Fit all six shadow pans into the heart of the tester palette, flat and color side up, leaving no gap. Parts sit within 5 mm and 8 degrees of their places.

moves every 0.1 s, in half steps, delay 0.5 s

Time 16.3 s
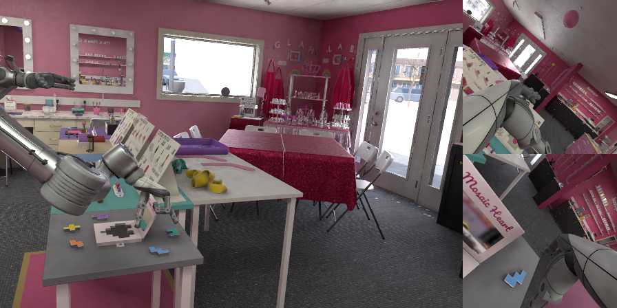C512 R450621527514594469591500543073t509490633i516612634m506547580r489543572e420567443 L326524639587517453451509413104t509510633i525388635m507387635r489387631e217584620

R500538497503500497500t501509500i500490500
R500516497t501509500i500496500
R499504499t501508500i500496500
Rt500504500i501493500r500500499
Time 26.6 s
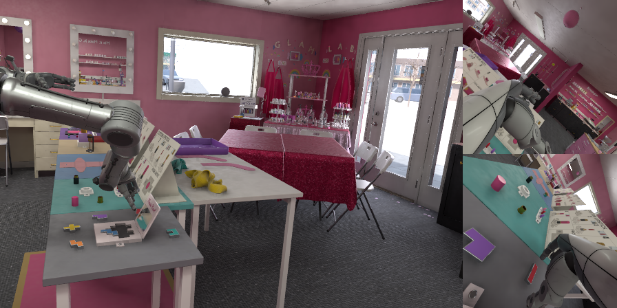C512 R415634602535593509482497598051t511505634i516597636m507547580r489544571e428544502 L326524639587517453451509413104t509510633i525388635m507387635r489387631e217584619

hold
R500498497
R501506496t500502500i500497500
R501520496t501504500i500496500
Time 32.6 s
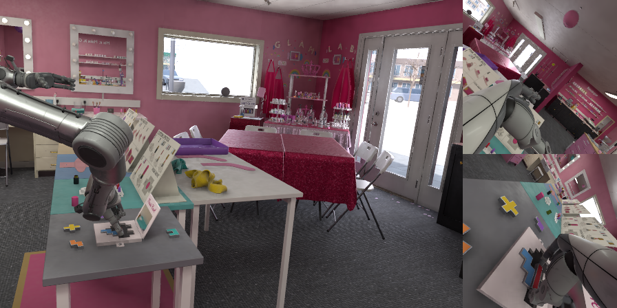C512 R413640553535592516464497593033t512513634i516578636m507548570r489545562e432545455 L326524639587517453451509413104t509510633i525388635m507387635r489387631e217584619

Rt500500501i500499500
Rt500499500i500501500
hold
Rt500499500i500501500
Rt500499500i500501500
Rt499496500i500505500m500500501
Rt500497500i500508500m500499505r500499504
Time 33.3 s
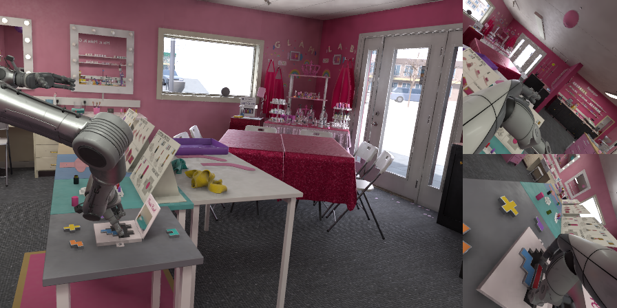C512 R413640553535592516464497593036t512512635i516579636m507548570r489545562e432545455 L326524639587517453451509413104t509510633i525388635m507387635r489387631e217584619

Rt500499500i500508500m500500506r500499506
Rt500502500m500500506r500499506
Rt500503500m500500505r500499505
Rt500503500r500499504
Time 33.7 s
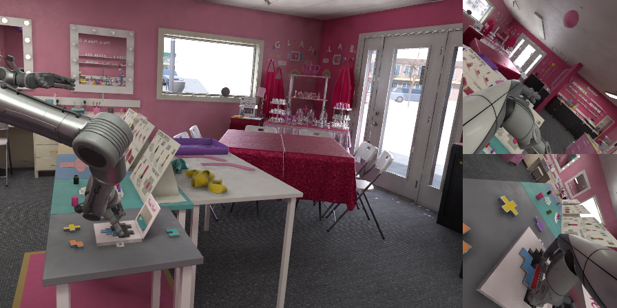C512 R413640553535592516464497593038t512510634i516581636m507548570r489545562e432545455 L326524639587517453451509413104t509510633i525388635m507387635r489387631e217584619

Rt500503500m500500502
hold
hold
hold
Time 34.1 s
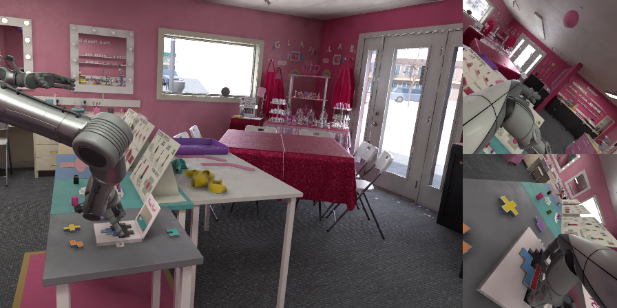C512 R413640553535592516464497593041t512511634i516589636m507547578r489544569e432545455 L326524639587517453451509413104t509510633i525388635m507387635r489387631e217584619

R499484499t499496500i500505500
R493466499500504503500t499492500i500508500
R475450497499522510500
R456444499499542516500
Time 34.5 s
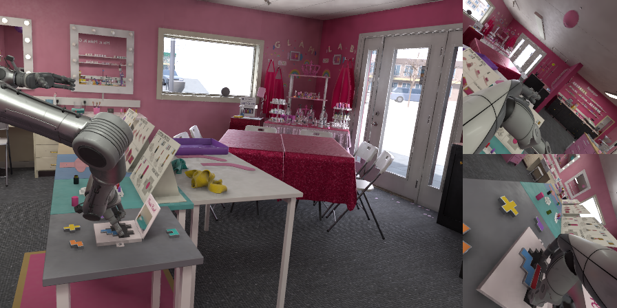C512 R413640553535592516464497593039t512513634i516589636m507547580r489543571e432545455 L326524639587517453451509413104t509510633i525388635m507387635r489387631e217584619

R452454509506556520500e500514514
R456470519519564521500e489556511
R461486526533564521500e476590499
R462494530540562522500
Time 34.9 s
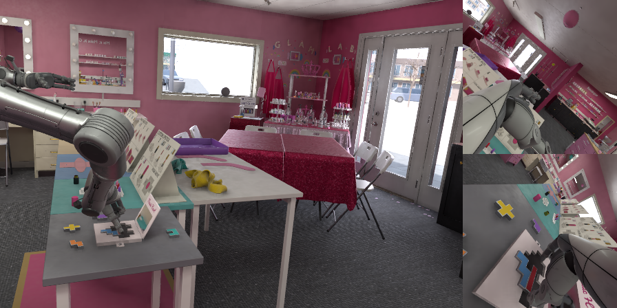C512 R410633553532594512475496597050t511505634i516597636m507547580r489543571e433541455 L326524639587517453451509413104t509510633i525388635m507387635r489387631e217584619

R462500530536560529500
R458504529526556536500
R454508525510556544500e469574534
R451512516499556547500e474562547
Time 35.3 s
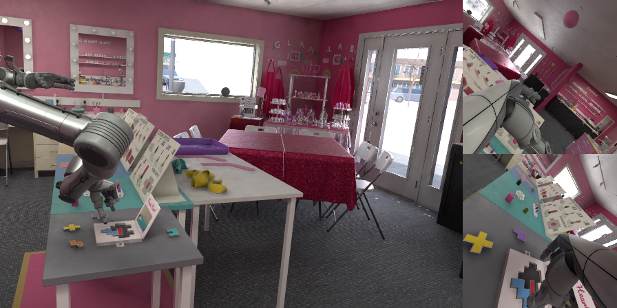C512 R400627558522596515521480596051t511505634i516597636m507547580r489543571e431550456 L326524639587517453451509413104t509510633i525388635m507387635r489387631e217584620

R439518499495556542500e461572540
R426522481498556534500e444586526
R426526470503546523500e439582511
R435528467504532513500
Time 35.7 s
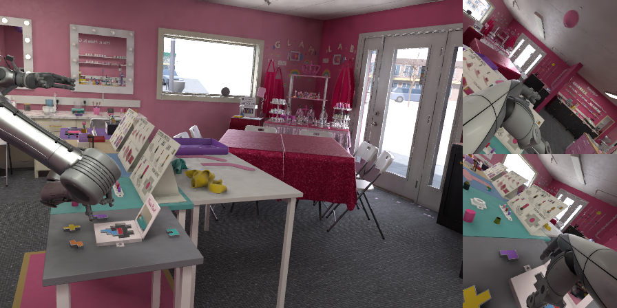C512 R392628563505597524559478578051t511505634i516597636m507547580r489543571e423569459 L326524639587517453451509413104t509510633i525388635m507387635r489387631e217584619

R457526475503518506500
R477520486
R490512493
hold
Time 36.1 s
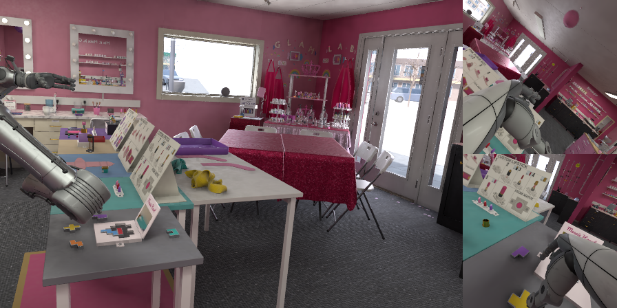C512 R377633561488596525587498550051t511505634i516597636m507547580r489543571e413585464 L326524639587517453451509413104t509510633i525388635m507387635r489387631e217584620

hold
hold
R501514499t500501500i500499500
R503528497501500499500t500502500i500497500
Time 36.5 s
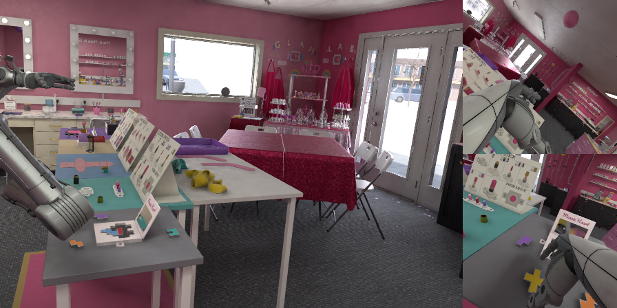C512 R371637558488596527591500542051t511505634i516597636m507547580r489543571e407592462 L326524639587517453451509413104t509510633i525388635m507387635r489387631e217584620

R501528496e497502497
R500518497t500502500i500497500
R500510497t500502500i500497500
Rt500502500
Rt500503500i500497500
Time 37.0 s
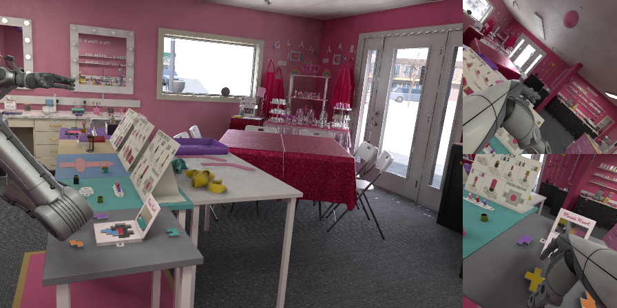C512 R371640557488596527591499543050t511505634i516596636m507547580r489543571e406593462 L326524639587517453451509413104t509510633i525388635m507387635r489387631e217584620

Ri500497500
Ri500497500
Ri500496500
Ri500496500
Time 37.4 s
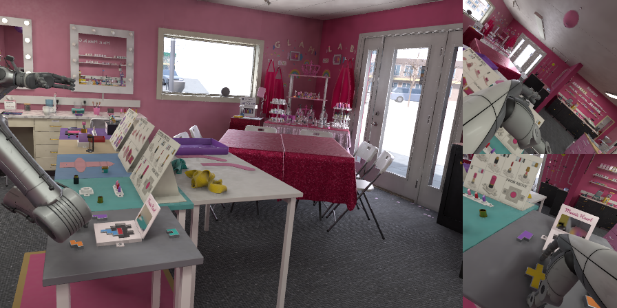C512 R371642557488596527590499543047t511507634i516592636m507547580r489543571e406593462 L326524639587517453451509413104t509510633i525388635m507387635r489387631e217584620

Ri500496500
Ri500495500
Rt500498500i500495500
Ri500494500
Ri500494500
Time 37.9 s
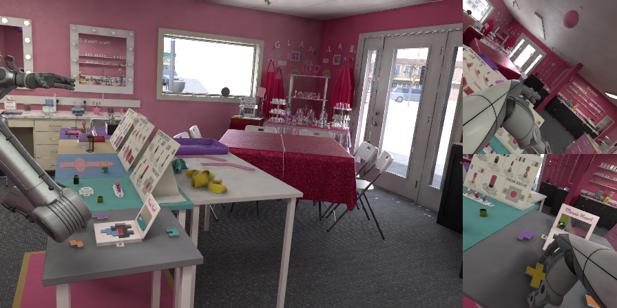C512 R371643557488596527590500543044t511507634i516587636m507547580r489543571e406593461 L326524639587517453451509413104t509510633i525388635m507387635r489387631e217584620

Ri500493500
Ri500493500
Ri500493500
R500500497i500493500
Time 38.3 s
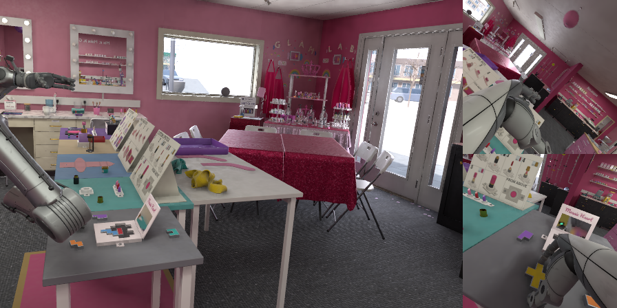C512 R371643557488596527590499543041t511507634i516581636m507547580r489543571e406593462 L326524639587517453451509413104t509510633i525388635m507387635r489387631e217584620

R501490499t500503500i500495499
R506478503t500509500i501493498m500500497r500500497
R526462514500502500500t501510500i501495498
R550454524t501511500i501492498m500500497r500500497e531468517
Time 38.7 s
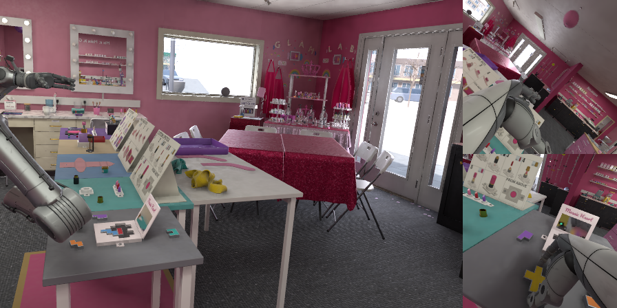C512 R372643557488596527590499543038t511506634i516573636m507547580r489543571e406593462 L326524639587517453451509413104t509510633i525388635m507387635r489387631e217584620

R574454519500504500500t501510500m500500497r500500497e541454504
R589460503500508500500t501508500m500500497r500500497e542448483
R599480488500510500500t500508500m500500497r500500497e536448463
R600500481501510499500t500508500m500500497r500501497e528454457
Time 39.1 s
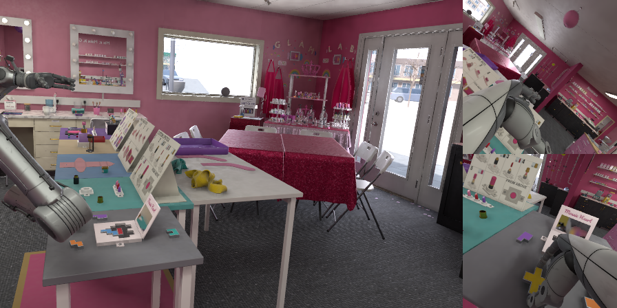C512 R373640558488596527591499542037t511506634i516571636m507548578r489543570e407591463 L326524639587517453451509413104t509510633i525388635m507387635r489387631e217584620

R586516486501508499500e518468467
R566522495t500508500m500500497r500501498
R542520500
R521516498t500508500r500501499
